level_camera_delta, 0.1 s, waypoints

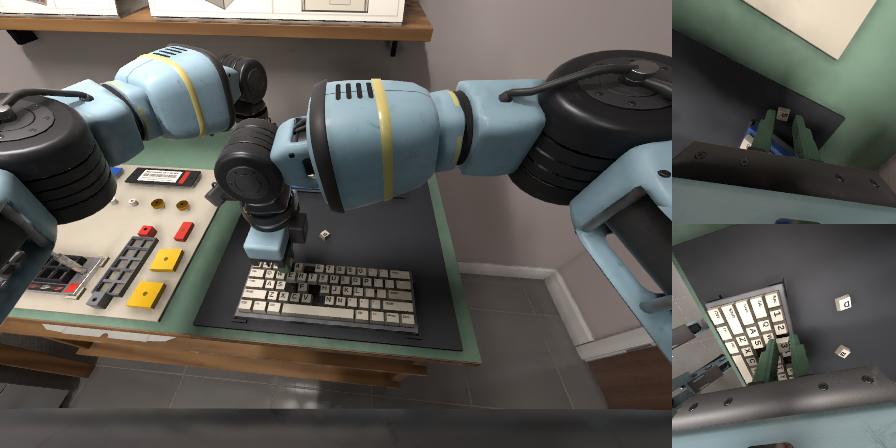R -87 377 219, 0 100 -1, 10 1 100, 17. L -172 391 481, 0 100 1, -15 -1 99, 25. Base. Head 0 51. Camera 431, 0 78 62, 100 0 0

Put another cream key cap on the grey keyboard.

R502504500500500500497 L500512500 B500500500 E503500
